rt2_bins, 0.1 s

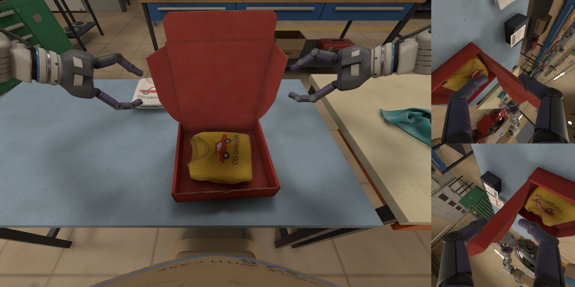R 502 -211 241, 44 73 -53, -80 4 -60, 56, tips 0 -36 146, 0 36 147. L 479 203 238, 51 -63 -58, 71 -7 70, 56, tips 0 37 146, 0 -36 147. Base. Head 0 52. Camera 104 0 483, 61 0 -79, 0 -100 0

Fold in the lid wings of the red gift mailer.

0 128 129 128 125 127 132 145 128 129 128 128 128 128 130 125 128 122 132 131 147 128 127 128 128 129 128 128 128 128 128 128
